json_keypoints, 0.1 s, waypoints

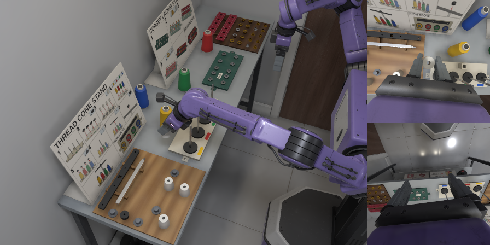R 379 -191 259, 0 0 -100, 0 100 0, 94. L 709 187 177, 53 -11 -84, -20 -98 0, 32. Base. Camera 405 960 1131, 19 -64 -75, -96 -29 0
{"right": {"points": [379.0, -190.6, 379.2, 379.2, -247.5, 259.2, 378.9, -133.5, 259.2]}, "left": {"points": [644.7, 199.7, 277.9, 703.5, 161.4, 177.1, 713.7, 211.9, 177.2]}, "base": [0.0, 0.0, 0.000]}

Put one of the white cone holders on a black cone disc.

{"right": {"points": [378.8, -190.8, 379.3, 379.0, -247.6, 259.2, 378.8, -133.6, 259.4]}, "left": {"points": [617.0, 114.8, 297.9, 676.0, 78.8, 197.0, 685.4, 124.9, 197.1]}, "base": [0.1, 0.0, -0.001]}
